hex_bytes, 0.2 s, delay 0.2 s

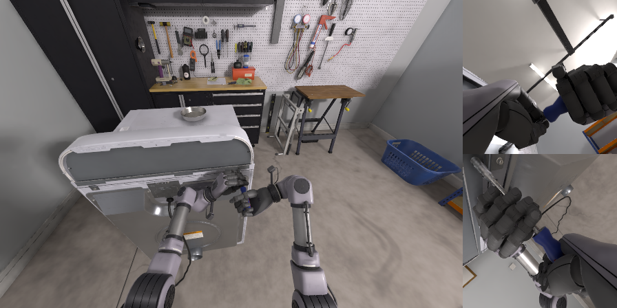R -1 461 301, -91 -31 -28, -34 94 6, 0, tips 20 65 106, 21 40 65, 5 38 65, -11 36 64, -27 39 56. L 56 485 394, 98 3 18, -3 100 0, 0, tips 14 -46 122, 21 -50 125, 5 -46 123, -11 -47 122, -30 -57 109. Base. Head 0 40. Camera 1385, 0 64 76, 100 0 0

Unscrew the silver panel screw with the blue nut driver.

7FD8098057EB8097FBFFF800800800800800800800800800800800800800800800800800800800800800FF6800800800800800800800800800800800800800800800800800800800800
